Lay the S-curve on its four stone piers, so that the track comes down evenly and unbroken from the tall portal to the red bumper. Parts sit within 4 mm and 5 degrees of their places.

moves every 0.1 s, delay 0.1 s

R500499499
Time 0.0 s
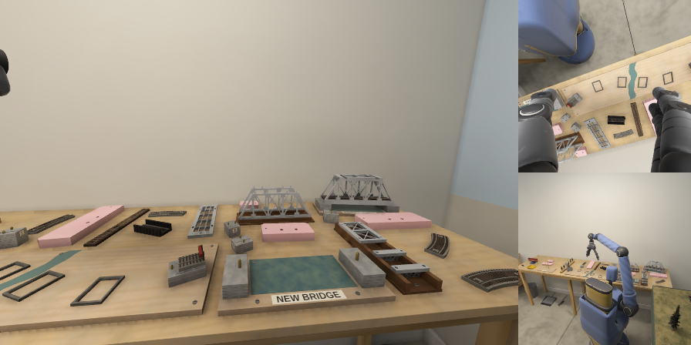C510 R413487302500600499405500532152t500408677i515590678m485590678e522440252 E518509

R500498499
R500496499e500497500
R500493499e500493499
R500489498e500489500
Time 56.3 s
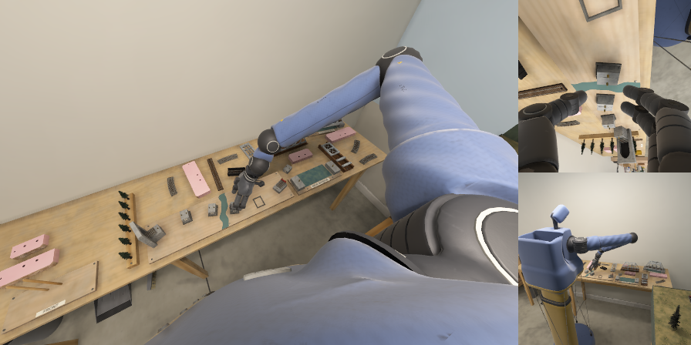C553 R472684349456590495511500401058t500459676i515540678m485539678e603556383 E479552

R531495526511497497500e529489487
R534498528520495497500e536503484
R534500526525493498500e544517477
R533499525527492499500
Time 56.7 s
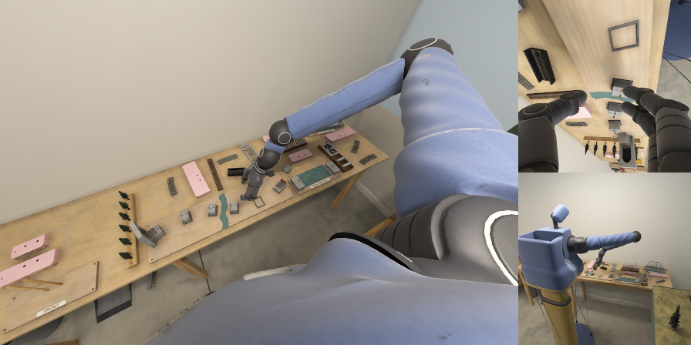C553 R485680361459591506516514402058t500459676i515540678m485540678e615552377 E479552

R535500526526490497500
R538500530523487494500
R539499533519485490500e541506470
R538499533513485486500e528502478
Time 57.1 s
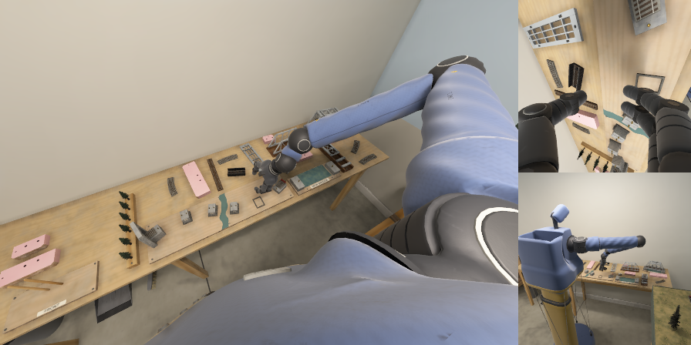C553 R499681374460586531532545417058t500459676i515540678m485540678e633558366 E479552

R532499529505487480500
R526499526498490475500
R521498524494493472500
R520498523492495470500
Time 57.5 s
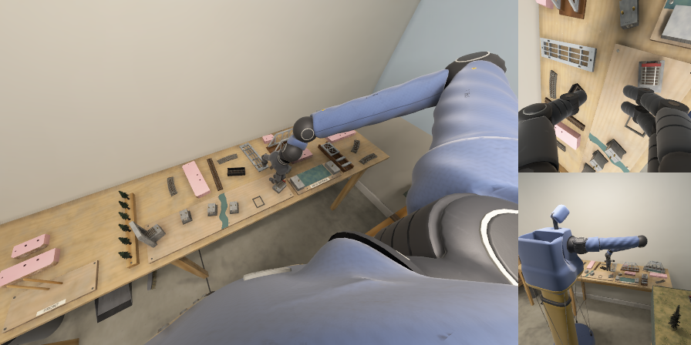C553 R514681387476591533560540431058t500459676i515540678m485540678e633553366 E479552

R523497523492496471500e433471536
R527497525493496474500e444478527
R535497530496497483500e479488509
R540499532499499492500
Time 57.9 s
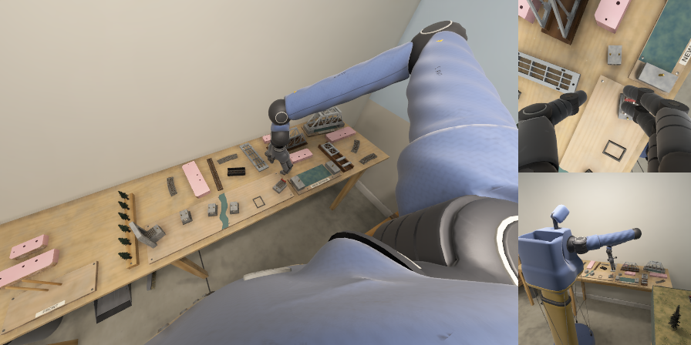C553 R527681397510597521575506434058t500459676i515540678m485540678e612542378 E479552

R535507527
R524515520
R511520510
R501518504
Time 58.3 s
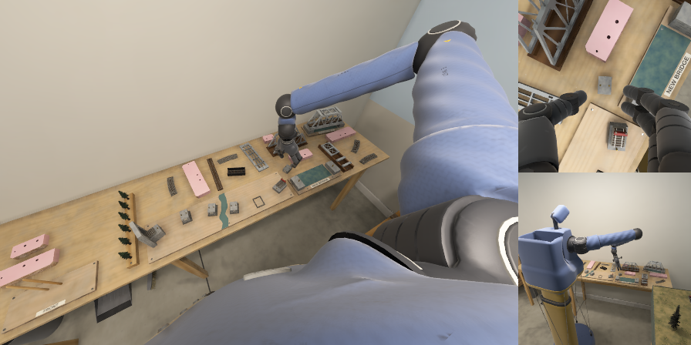C553 R540684409517597520576500435058t500459676i515540678m485540678e616543376 E479552

R498511500
hold
hold
hold
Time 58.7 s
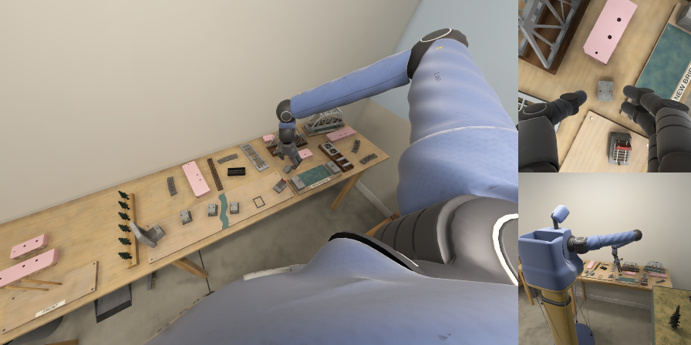C553 R542690410517596520576500435058t500459676i515540678m485540678e616546376 E479552

hold
hold
hold
R498498498
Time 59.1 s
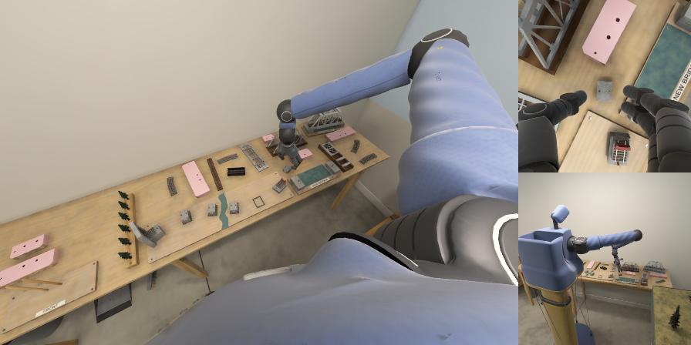C553 R542690411517596520576500435058t500459676i515540678m485540678e616546376 E479552

hold
hold
hold
R500505500t500502500i500499500m500498500
R501513501t500507499i500494499m500494499e502516500
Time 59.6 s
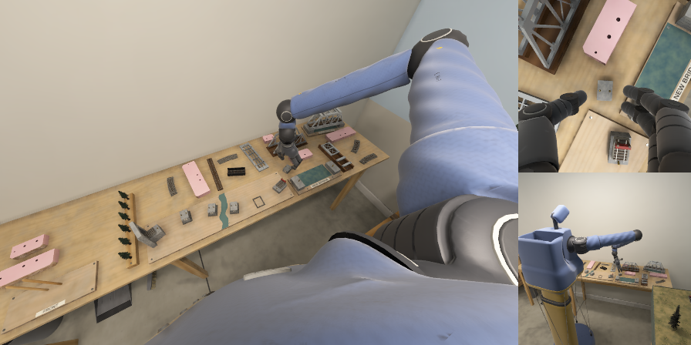C553 R541690410517596520576500435058t500459676i515540678m485540678e616546376 E479552

R502521502t500503500i500498500m500498500
R503526502t500509499i500493499m500493499
R502525501t500498501i500501501m500501501e501523499
R501520499
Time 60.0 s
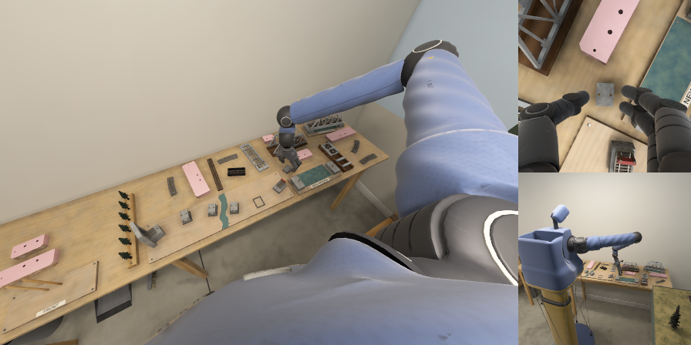C553 R542699411517596520576500435049t500464676i515536678m485536678e615553377 E479552

R500513498
R499507499
hold
hold
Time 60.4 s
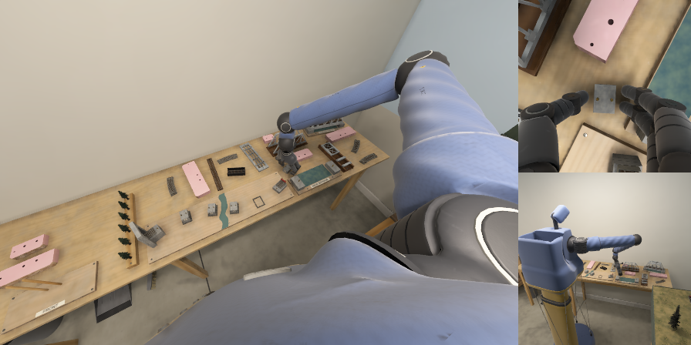C553 R543705412517596520576500435053t500462677i515537678m485537679e615558377 E479552

hold
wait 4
Rt500509500i500491500m500491500
Rt500512500i500487500m500487500
Rt500512500
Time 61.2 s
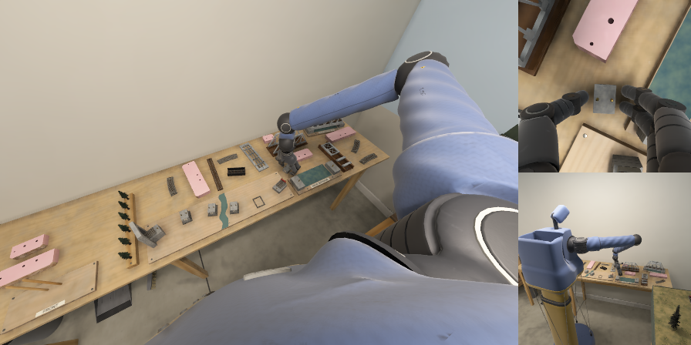C553 R543706412517596520576500435050t500463677i515536678m485536679e615558377 E479552

Rt500508498i500494498m500493498
Rt500515495i500489496m500488496
Rt500519493i500486495m500486495
hold
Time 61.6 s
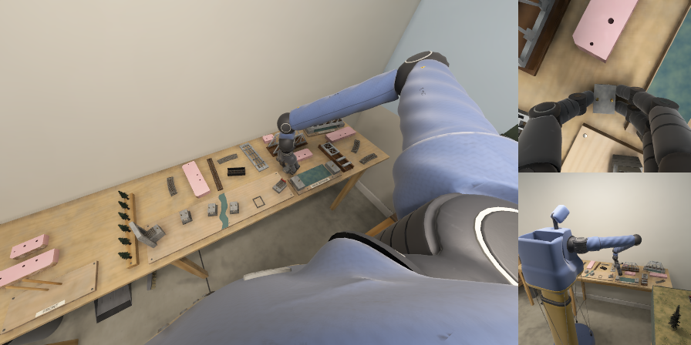C553 R543706412517596520576500435031t500473676i515527678m485527678e615558377 E479552

Rt500518493i500485495m500485495
R500495498
R500489498
R499480498501499500500t500518493
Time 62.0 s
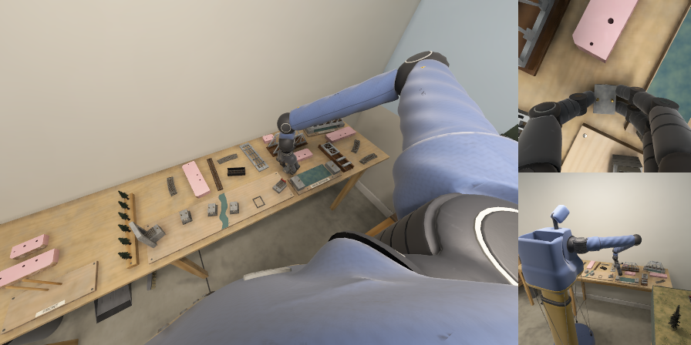C553 R543705411517596520576500435030t500474676i515526678m485526678e615558377 E479552

R498469497501495502500
R494460492504490506500e533482483
R489455486507485510500e547484471
R482458478509481512500e552493467
